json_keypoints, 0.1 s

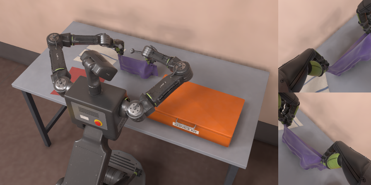R 549 -70 158, 9 4 -100, 97 21 9, 0, tips 14 39 125, 17 52 126, 4 51 126, -13 47 122, -28 49 109. L 554 134 158, 9 -5 -99, -98 14 -10, 0, tips 14 -42 124, 23 -52 126, 4 -45 123, -13 -47 122, -28 -49 109. Base. Camera -876 -674 1562, 61 29 -74, 41 -91 -2
{"right": {"points": [538.4, -74.9, 277.8, 539.1, -72.6, 157.4, 558.5, -68.4, 159.2], "thumb": [13.9, 38.6, 125.0], "index": [16.8, 52.0, 125.6], "middle": [4.4, 50.6, 125.7], "ring": [-12.8, 47.5, 121.6], "little": [-27.7, 49.0, 109.5]}, "left": {"points": [542.7, 140.2, 276.9, 543.9, 135.3, 156.6, 563.6, 132.4, 158.6], "thumb": [14.1, -41.8, 123.8], "index": [23.5, -52.1, 126.2], "middle": [3.8, -45.0, 122.7], "ring": [-12.7, -47.0, 121.8], "little": [-27.9, -48.6, 109.2]}, "base": [0.0, 0.0, 0.000]}

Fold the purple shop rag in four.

{"right": {"points": [522.6, -75.0, 281.9, 521.8, -73.0, 161.5, 541.3, -68.8, 163.1], "thumb": [18.4, 67.7, 112.2], "index": [19.2, 36.7, 119.4], "middle": [4.8, 42.9, 121.8], "ring": [-12.8, 47.7, 121.8], "little": [-27.6, 49.0, 109.5]}, "left": {"points": [526.2, 140.8, 280.9, 526.4, 136.3, 160.6, 546.1, 133.5, 162.4], "thumb": [18.2, -65.6, 112.7], "index": [19.7, -34.0, 118.4], "middle": [4.3, -42.6, 121.4], "little": [-27.8, -49.3, 109.1]}, "base": [-0.2, 0.0, 0.000]}
